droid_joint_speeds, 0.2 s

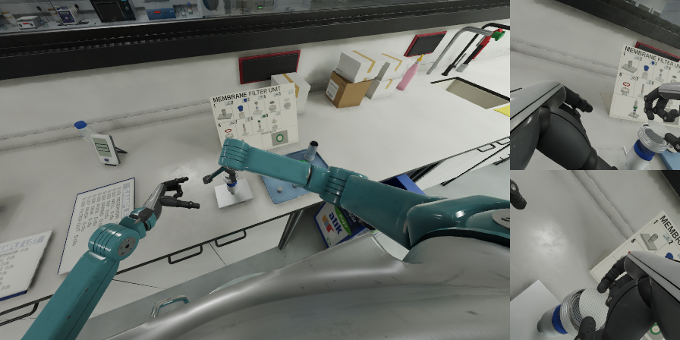R joints 44 17 -59 99 13 -87 53, 485 -61 153, 1 -7 -100, 100 8 0, 24, tips 16 20 106, 17 73 107, 6 43 69. L joints 4 32 -29 114 31 -32 69, 435 81 173, 17 -85 -50, -98 -19 0, 72, tips 15 12 123, 16 -106 124, 6 -44 74. Torso joints 502. Base. Camera 92 -24 653, 59 -20 -78, -33 -95 0

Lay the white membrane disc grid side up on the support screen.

[-0.04, -0.02, -0.03, -0.06, -0.05, 0.07, 0.02, 0.76, 0.000, 0.000, 0.000, 0.000, 0.000, 0.000, 0.000, 0.000, 0.000, 0.00, 0.01, 0.00, 0.00, 0.01, 0.01, 0.00, 0.25, 0.000, 0.000, 0.000, 0.000, 0.000, 0.000, 0.000, 0.000, 0.000, 0.000, 0.000, 0.000, 0.00]
